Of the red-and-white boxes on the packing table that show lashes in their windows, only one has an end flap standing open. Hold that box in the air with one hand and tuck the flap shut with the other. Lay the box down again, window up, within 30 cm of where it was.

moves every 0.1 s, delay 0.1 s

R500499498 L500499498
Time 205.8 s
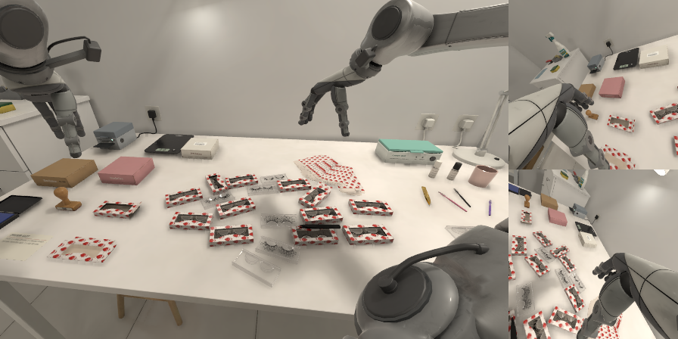C531 R541548381500600500437500578103t509490633i525612635m507613635r489613631e607497291 L407545350500600500563500422104t509510633i525388635m506387635r489387631e381515255

R500505499t501503501i500497501m500496500r500496500
R501515499500499501500t501507501i500493501m500493500r500493500
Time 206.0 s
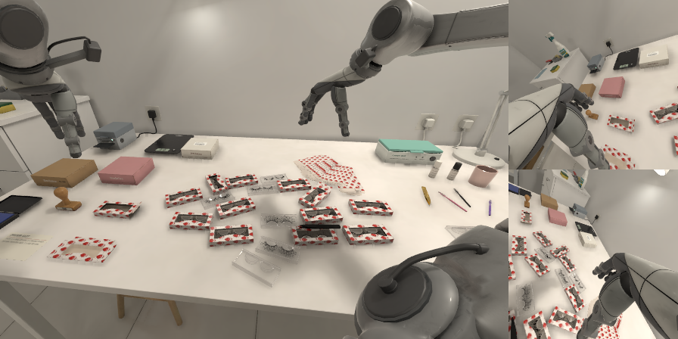C531 R542549381500600500437500578103t509490633i525612635m507612635r489612631e607497291 L407545350500600500563500422104t509510633i525388635m506387635r489387631e381515255

R501530500499498502500t502510500i500490500m500490500r500490500 L500499499
R502542500498497503500t502511500i500490499m500489500r500490500
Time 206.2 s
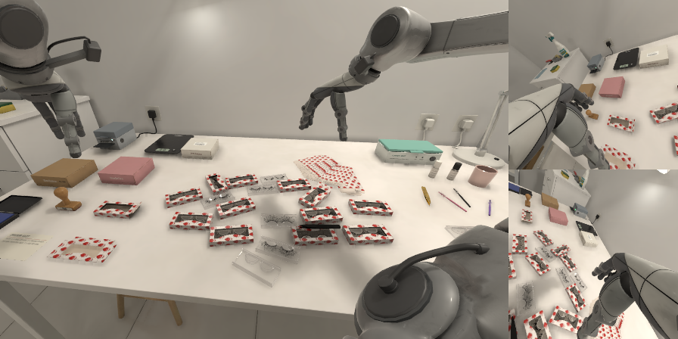C531 R542554381499600499436500577092t510497634i525604636m506606635r489606631e609499292 L407545350500600500563500422104t509510633i525388635m506387635r489387631e381515256

R502550500498496503500t502509499i500491499m500489500r500489500
R502551500498496503500t501509500i500491500m500489500r500489500
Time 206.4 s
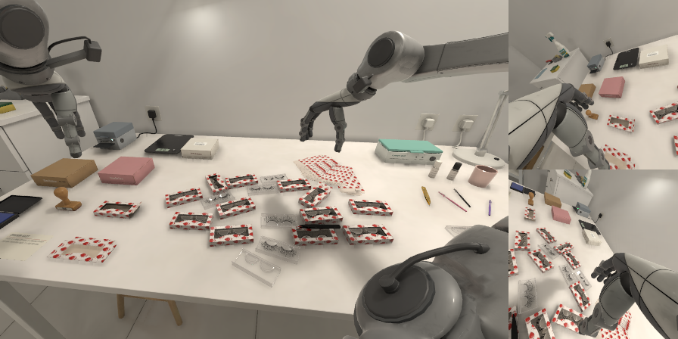C531 R542562381497600498435500576082t511502634i525600635m506600635r489601631e610500294 L407545350500600500563500422104t509510633i525388635m506387635r489387631e381515256

R502551500498496502500t501505500i500494500m500495500r500495500
R501551500498496502500t500501500i500499500m500499500r500496500e507522521
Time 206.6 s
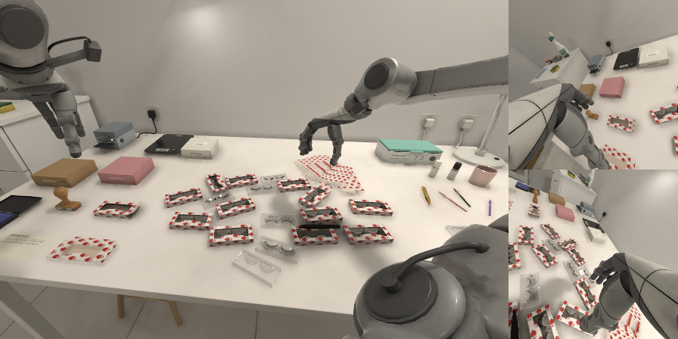C531 R542573381495600496432500574070t512507634i525594635m506594635r489594631e611504296 L407545350500600500563500422104t509510633i525388635m506387635r489387631e381515255

R501545501498497502500t500507500i500496500m500499500e506521520
R501535500498498502500t500501500i500498500m500498500e504516516
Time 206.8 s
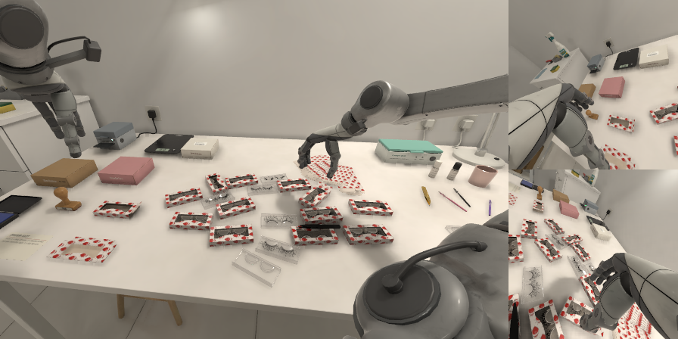C531 R542585381493600494430500571068t512509634i525593635m506594635r489592631e614510302 L407545350500600500563500422104t509510633i525388635m506387635r489387631e381514255

R501520499t500504500i500497500m500498500e502509510
R500507498t500499500i501500500
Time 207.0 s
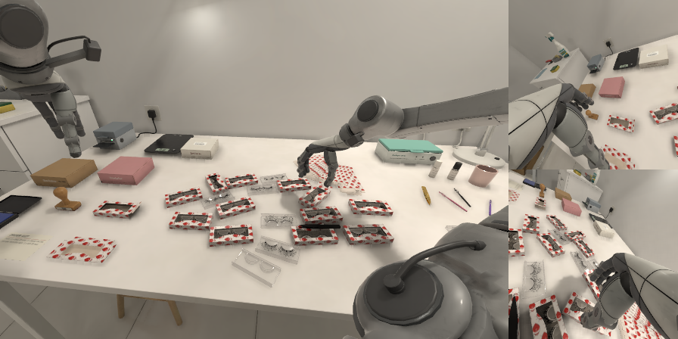C531 R543590381492599492429500571064t512511634i525591635m506592635r489592631e614511303 L407545350500600500563500422104t509510633i525388635m506387635r489387631e381514255

Ri500501500
hold
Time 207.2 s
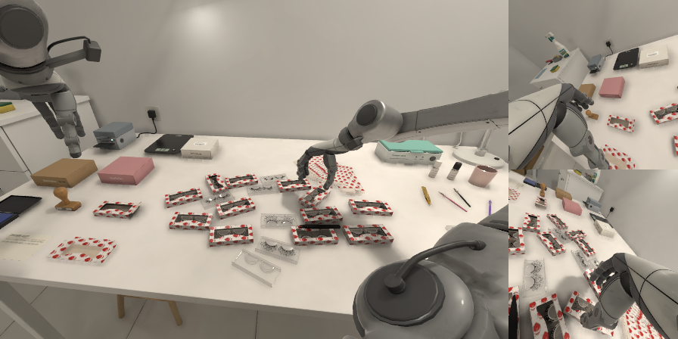C531 R543591381492599493429500571063t512511634i525591635m506592635r489592631e614512304 L407545350500600500563500422104t509510633i525388635m506387635r489387631e381514255

hold
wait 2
R501498498
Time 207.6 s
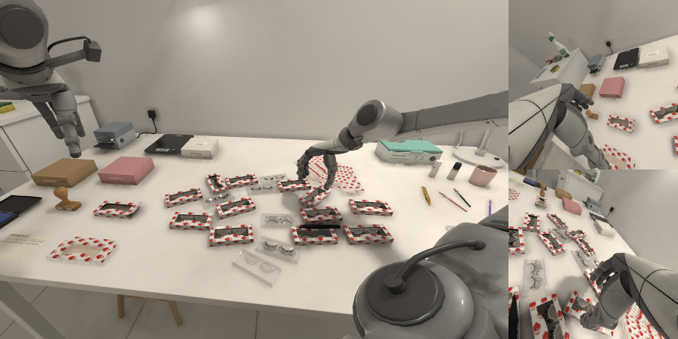C531 R543591381493599493429500571064t512511634i525592635m506592635r489592631e614512304 L407545350500600500563500422104t509510633i525388635m506387635r489387631e381515255

hold
R500498499i500499500
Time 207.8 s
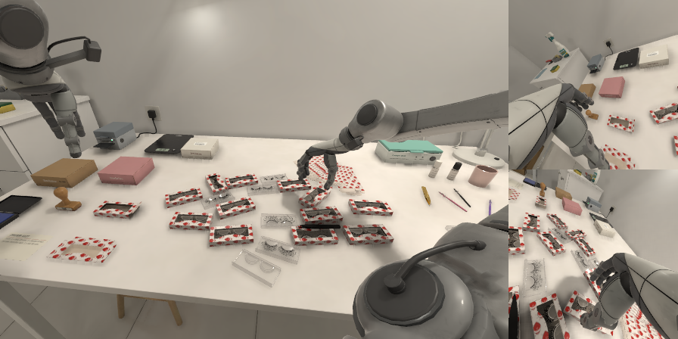C531 R543591381493599493429500571064t512511634i525592635m506592635r489592631e614512304 L407545350500600500563500422104t509510633i525388635m506387635r489387631e381514255

hold
hold
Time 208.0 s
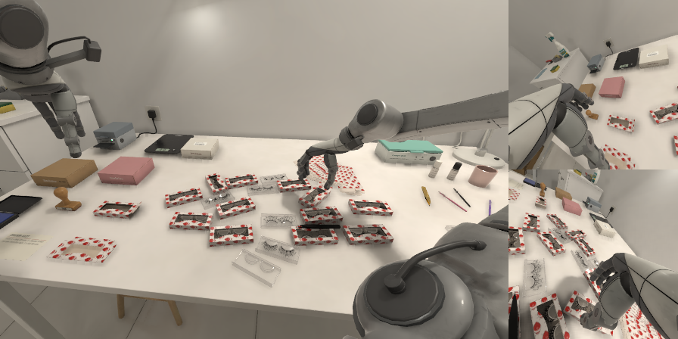C531 R543591381493599493429500571064t512511634i525591635m506592635r489592631e614512304 L407545350500600500563500422104t509510633i525388635m506387635r489387631e381514255

R500507499
R500516499
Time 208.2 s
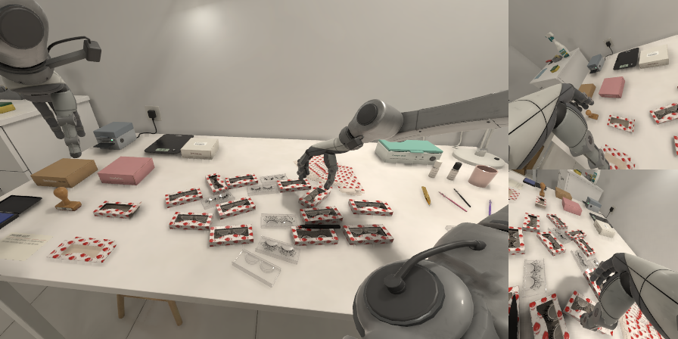C531 R543592382493599493429500571064t512511634i525591635m506592635r489592631e614512304 L407545350500600500563500422104t509510633i525388635m506387635r489387631e381515256

R500527499
R500531499500499500500
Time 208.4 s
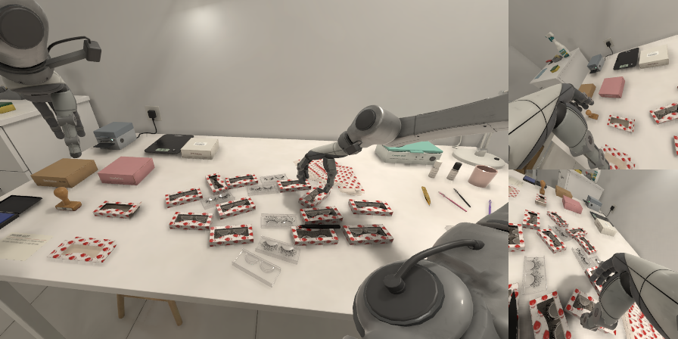C531 R543595382493599493429500571064t512511634i525591635m506592635r489592631e614513305 L407545350500600500563500422104t509510633i525388635m506387635r489387631e381514255

R500528499
R500522499
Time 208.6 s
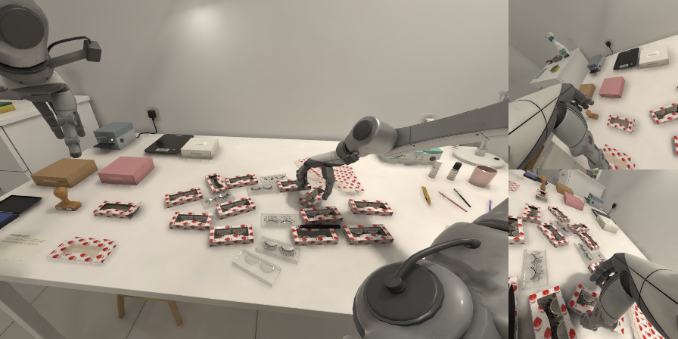C531 R543604382493599492429500570064t512511634i525591635m506592635r489592631e614516309 L407545350500600500563500422104t509510633i525388635m506387635r489387631e381514255

R500514499
R500509498
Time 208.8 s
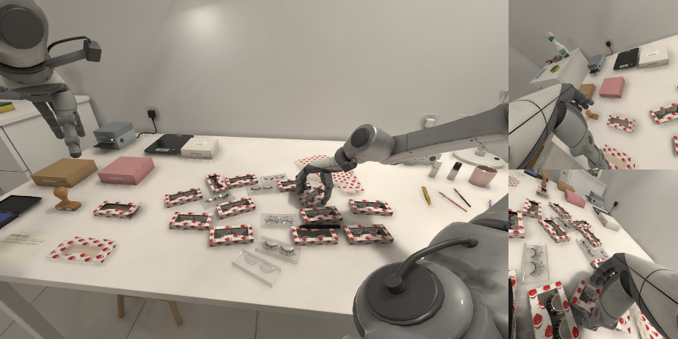C531 R543607382493599492429500570064t512511634i525591635m506592635r489592631e614516310 L407545350500600500563500422104t509510633i525388635m506387635r489387631e381514255

hold
R500500499
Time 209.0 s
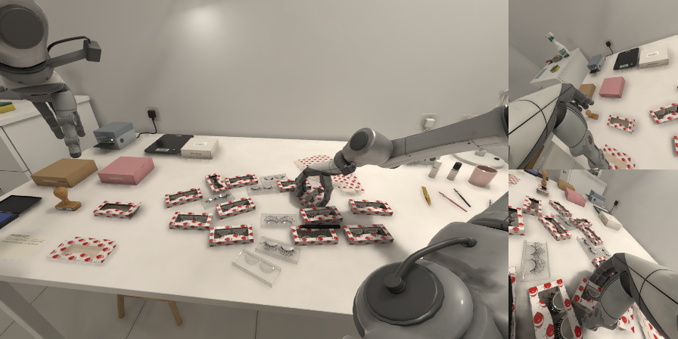C531 R543608382493599492429500570064t512511634i525591635m506592635r489592631e614517311 L407545350500600500563500422104t509510633i525388635m506387635r489387631e381514255

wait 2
Rt500502500i500498500m500498500r500498500
Rt501505500i500495500m500495500r500495500
Ri500495500m500495500r500495500
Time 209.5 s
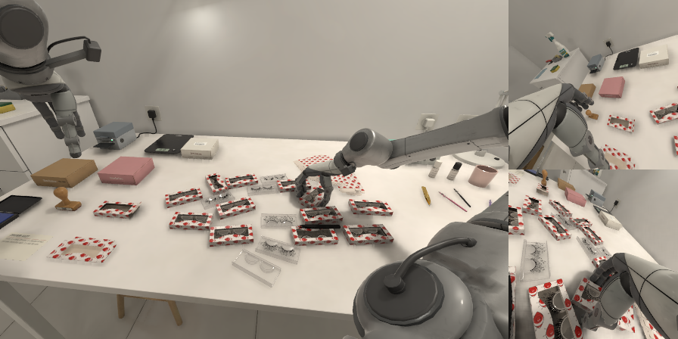C531 R543608382493599492429500570062t512512634i525590635m506591635r489591631e614517311 L407545350500600500563500422104t509510633i525388635m506387635r489387631e381514255

Rt501505500i500495500m500495500r500495500
Rt501504500i500495500m500495500r500495500
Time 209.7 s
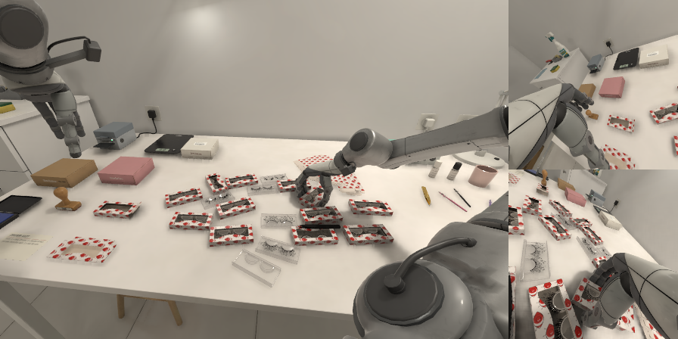C531 R543608382493599492429500570055t513515634i525586635m506587635r489587631e614517311 L407545350500600500563500422104t509510633i525388635m506387635r489387631e381514255

Rt501504500i500495500m500495500r500495500
Ri500495500m500495500r500495500
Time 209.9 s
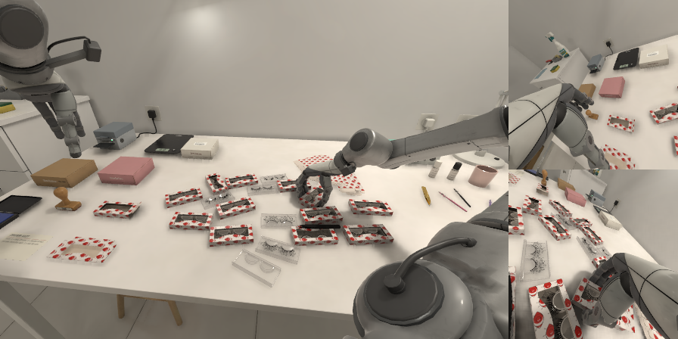C531 R543608382493599492429500570050t513517634i525583635m506584635r489584631e614517311 L407545350500600500563500422104t509510633i525388635m506387635r489387631e381514255

Rt500499500i500501500m500495500r500495500
Rt500504500i500499500m500500499r500499500
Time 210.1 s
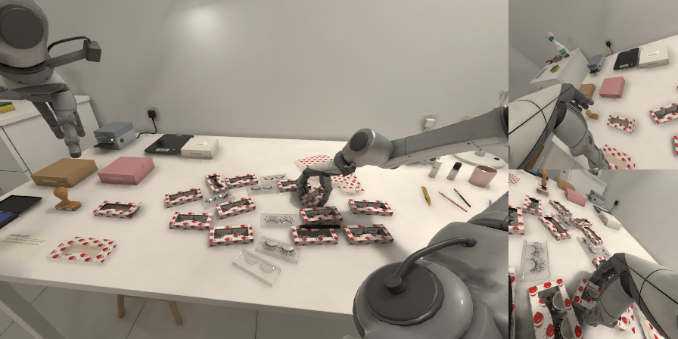C531 R543608382493599492429500570049t513516634i525582635m506582636r489582631e614517311 L407545350500600500563500422104t509510633i525388635m506387635r489387631e381514255

Rt501510499i500497499m500500499
Rt501511499i500495500r500499500
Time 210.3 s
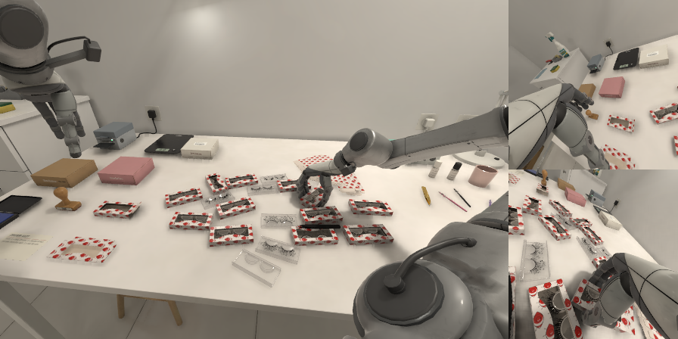C531 R543608382493599492429500570049t513516634i525582635m506582635r489581632e614517311 L407545350500600500563500422104t509510633i525388635m506387635r489387631e381514255

Rt501510499m500497500r500499500
Rt500509499i499495500
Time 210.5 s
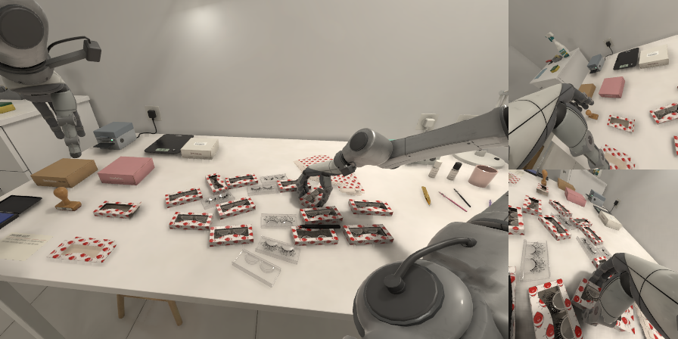C531 R543608382493599492429500570048t513518634i525582635m506583635r489582632e614517311 L407545350500600500563500422104t509510633i525388635m506387635r489387631e381514255

Rt500508499
Rt500508499
R500497499501500499500t500509499i500495499 L501499498
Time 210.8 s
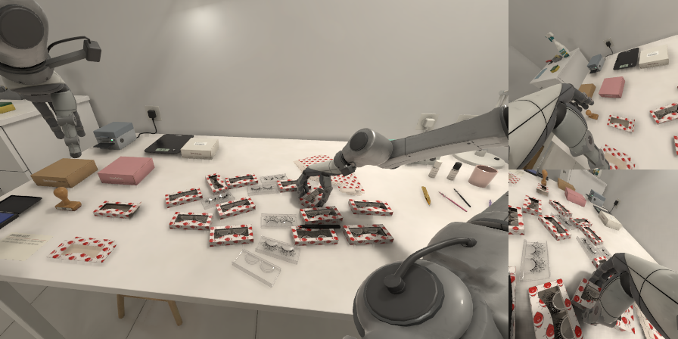C531 R543608382493599492429500570047t513518634i524582636m506582635r489582632e614517311 L407545350500600500563500422104t509510633i525388635m506387635r489387631e381514255

R499488498505500496500 L509502498501504498500
R497477496508499493500 L519505498502509496500
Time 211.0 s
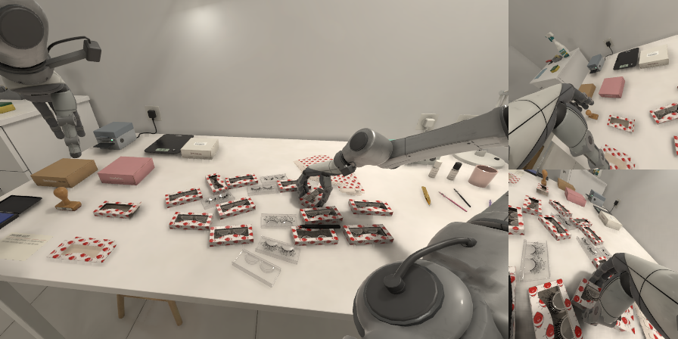C531 R543608382494600493429500570047t513518634i525582636m506582635r489582632e613516310 L407545350500600500563500422104t509510633i525388635m506387635r489387631e381515255

R492468490510495491500e493478488 L530509497503515493500
R486464484510488490500t500509499r500498499e495482486 L539511497504520491500
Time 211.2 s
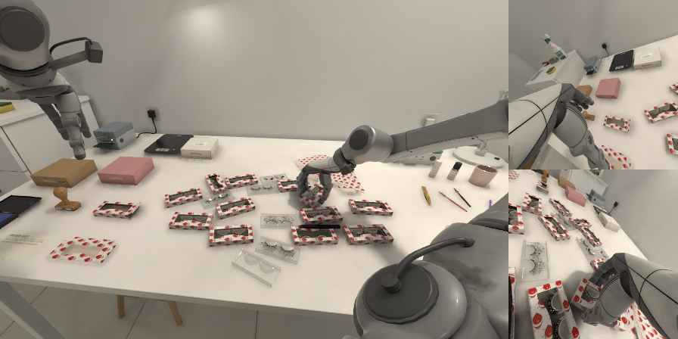C531 R542603381499600500428500570047t513518634i525581635m506582635r489582632e612511307 L412547350503600501556499417104t509510633i525388635m506387635r489387631e379517255

R479468479507480494500t500509499 L543510499505522490500
R474476474503474498500t500509499 L544509501505522490500
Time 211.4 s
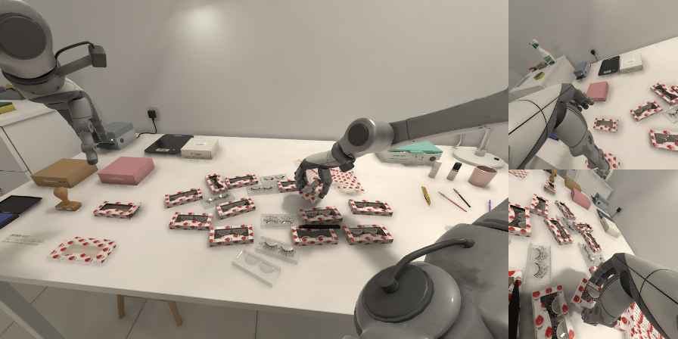C531 R540597379505600506424500565047t513518634i525581635m506582635r489582632e611509305 L418549350508600503547498412104t509510633i525388635m506387635r489387631e378520256

R472482472500471500500t500509499r500499500 L543508503504522490500
R471484470499470500500t500509499 L543507503504522490500
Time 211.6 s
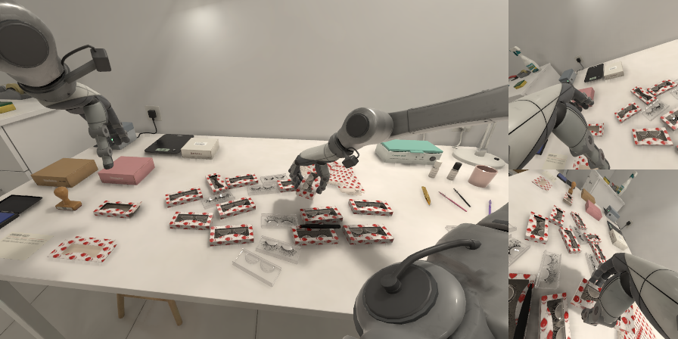C531 R535592374506599510414500550047t513518634i525581635m506582635r489582631e613510304 L428550350515599504532499405104t509510633i525388635m506387635r489387631e378524257

R470485470499470501500t500509499 L542507503505522489500
R470486470499470501500t500509499 L543509501505522489500
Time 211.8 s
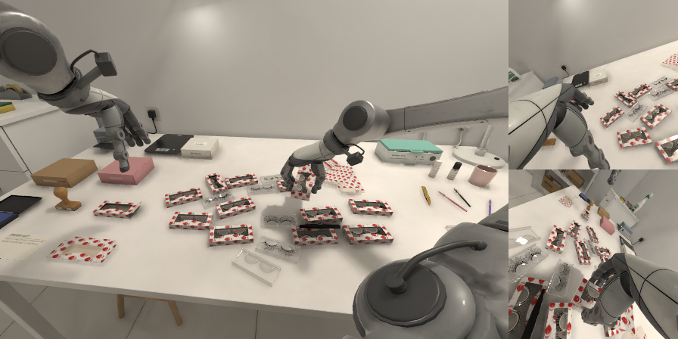C531 R528588367504599511403501526047t513518634i525581635m506582635r489582631e614514306 L439552351524597503513500401104t509510633i525388635m506387635r489387631e378532260

R471488471500470501500t500509499 L544513499504521490500
R470490471500470500500t500509499 L545516496504521490500
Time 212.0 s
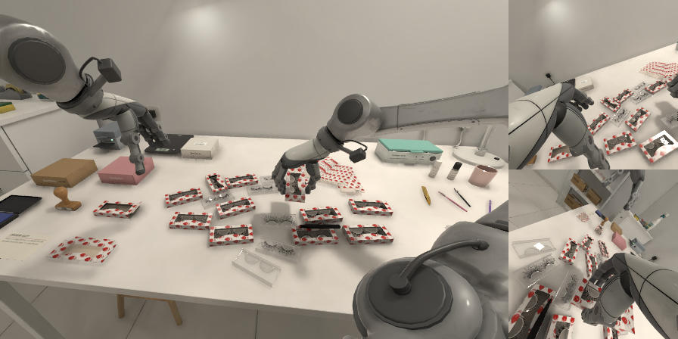C531 R522585361501599511400500506047t513518634i525581635m506582635r489582631e614517310 L448554352531595502498503400104t509510633i525388635m506387635r489387631e379538264

R469491470499470500500t500509499 L544520493504519491500
R469492470499470500500t500509499 L542522490504517492500
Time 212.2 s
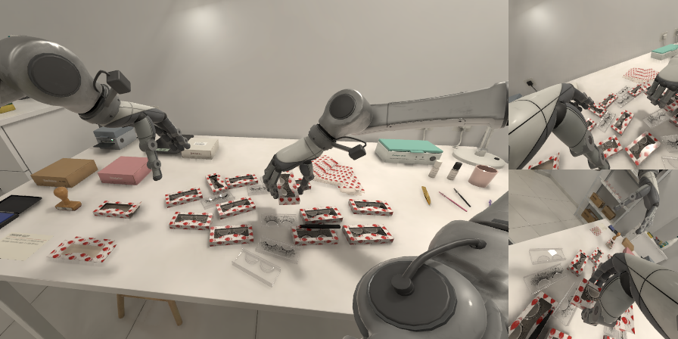C531 R516584356499599512401501485047t513518634i525581635m506582635r489582631e612520315 L457558351537593500484506402104t509510633i525388635m506387635r489387631e380545266

R470494470499470501500t500509499 L541524488503515493500
R472496471499472501500t500509499 L538524487503513493500
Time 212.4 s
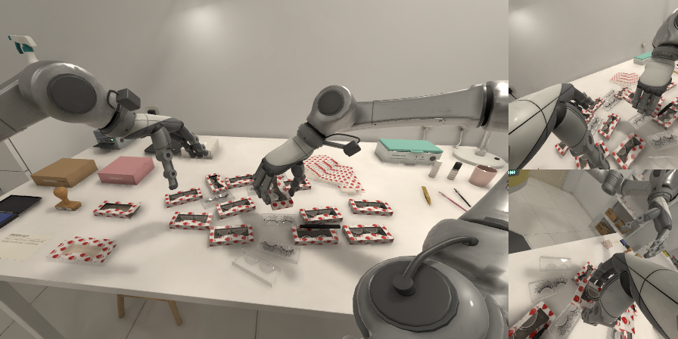C531 R510582350497599511407501464047t513518634i525581635m506582635r489582631e610524323 L466563349541591498473510404104t509510633i525388635m506387635r489387631e382552269

R476497476499476500500t500509499 L531521488502511494500
R482497482499482500500t500509499 L522515491501508496500
